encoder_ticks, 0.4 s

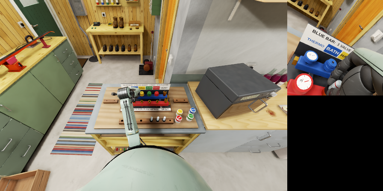R joints -22 18 110 -22 -93 26, 641 158 1005, 7 -2 -100, 97 -21 7, 7, tips 20 41 149, 31 67 150, 8 68 149, -13 50 70. Torso joints 703. Base. Head 7 49. Camera 108 10 1680, 65 8 -76, 12 -99 0
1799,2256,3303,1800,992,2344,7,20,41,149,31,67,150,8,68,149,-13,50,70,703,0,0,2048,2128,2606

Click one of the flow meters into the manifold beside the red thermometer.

1799,2259,3305,1799,987,2342,11,20,39,149,31,69,150,8,71,149,-13,50,70,703,0,0,2048,2127,2606
